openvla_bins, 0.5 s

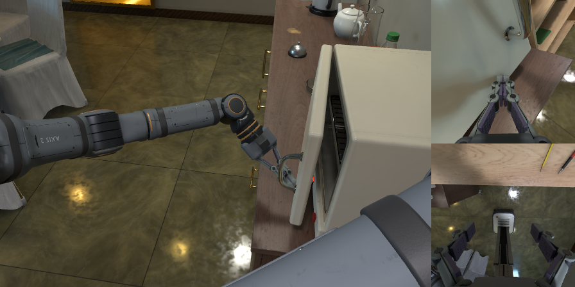R 131 205 306, -1 77 64, -16 63 -76, 106. L 183 90 948, 64 77 8, -77 64 -3, 0. Camera 1631, 1 -77 -64

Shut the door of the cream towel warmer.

128 128 128 128 128 128 255 152 135 124 152 153 110 0
